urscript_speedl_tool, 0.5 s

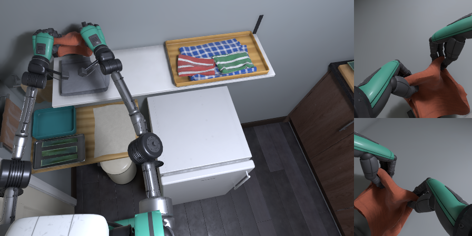R -348 730 770, -46 50 73, -30 -86 40, 2, tips 15 37 125, 22 55 127, 3 54 126, -12 47 122, -28 48 109. L -443 731 747, 8 49 87, -5 87 -48, 3, tips 14 -31 125, 19 -50 125, 4 -49 127, -12 -47 122, -28 -59 109. Base. Camera 1360, 4 88 47, 100 -4 0

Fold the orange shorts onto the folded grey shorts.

speedl(in_tool([0.007, -0.052, 0.020, 0.01, 0.00, 0.00]), a=5) # right
rq_move(255) # right
set_thumb([0.000, 0.000, 0.000]) # right
set_index([0.000, 0.000, 0.000]) # right
set_middle([0.000, 0.000, 0.000]) # right
set_ring([0.000, 0.000, 0.000]) # right
set_little([0.000, 0.000, 0.000]) # right
speedl(in_tool([0.002, 0.052, 0.017, 0.00, 0.00, 0.00]), a=5) # left
rq_move(255) # left
set_thumb([0.000, 0.000, 0.000]) # left
set_index([0.000, 0.000, 0.000]) # left
set_middle([0.000, 0.000, 0.000]) # left
set_ring([0.000, 0.000, 0.000]) # left
set_little([0.000, 0.000, 0.000]) # left
set_base([0.000, 0.000, 0.000])
